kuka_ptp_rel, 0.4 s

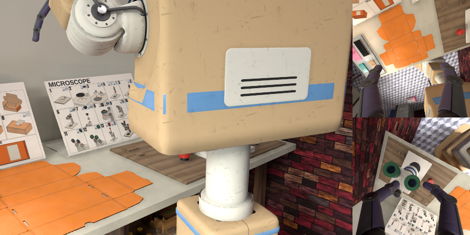R joints 149 20 -123 112 -73 35 37, 377 -247 374, 18 -18 -97, -66 71 -26, 51, tips 0 -34 146, 0 34 146. L joints 159 25 -135 97 -79 57 -127, 351 291 438, 0 0 -100, 0 -100 0, 126, tips 0 75 146, 0 -74 147. Torso joints 531. Base. Camera -620 418 452, 88 -41 -24, -42 -91 1

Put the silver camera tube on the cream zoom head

R: PTP_REL {A1 4.14, A2 -1.20, A3 -1.02, A4 -3.15, A5 -1.47, A6 4.87, A7 -3.96}
R: GRIP(51.7)
L: PTP_REL {A1 -0.05, A2 -0.21, A3 -0.14, A4 -0.32, A5 -0.04, A6 0.14, A7 -0.25}
